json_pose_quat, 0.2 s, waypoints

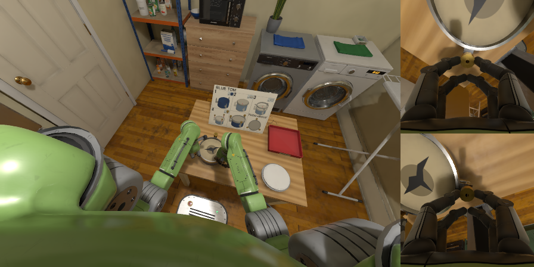R 383 -44 872, 0 0 -100, -35 -94 1, 22, tips 19 -18 147, 18 19 147, -18 8 144, -18 -8 144. L 394 143 873, 0 -1 -100, -76 -65 0, 21, tips 19 19 146, 18 -19 146, -18 -6 142, -18 6 142. Base. Camera 97 18 1632, 49 13 -86, 26 -97 0
{"right": {"position": [0.383, -0.044, 0.872], "rotation": [0.003, 0.984, -0.179, -0.001], "gripper": 0.022, "thumb": [0.019, -0.018, 0.147], "index": [0.018, 0.019, 0.147], "middle": [-0.018, 0.008, 0.144], "ring": [-0.018, -0.008, 0.144]}, "left": {"position": [0.394, 0.143, 0.873], "rotation": [0.002, 0.909, -0.417, 0.003], "gripper": 0.021, "thumb": [0.019, 0.019, 0.146], "index": [0.018, -0.019, 0.146], "middle": [-0.018, -0.006, 0.142], "ring": [-0.018, 0.006, 0.142]}, "base": [0.000, 0.000, 0.000]}

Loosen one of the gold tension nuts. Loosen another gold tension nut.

{"right": {"position": [0.382, -0.054, 0.872], "rotation": [0.003, 0.997, 0.082, 0.000], "gripper": 0.007, "thumb": [0.018, -0.013, 0.145], "index": [0.018, 0.011, 0.144], "middle": [-0.018, 0.012, 0.144], "ring": [-0.018, -0.013, 0.144]}, "left": {"position": [0.389, 0.136, 0.873], "rotation": [0.001, 0.987, -0.163, 0.003], "gripper": 0.006, "thumb": [0.019, 0.005, 0.141], "index": [0.018, 0.002, 0.139], "middle": [-0.018, 0.000, 0.139], "ring": [-0.018, -0.001, 0.139]}}
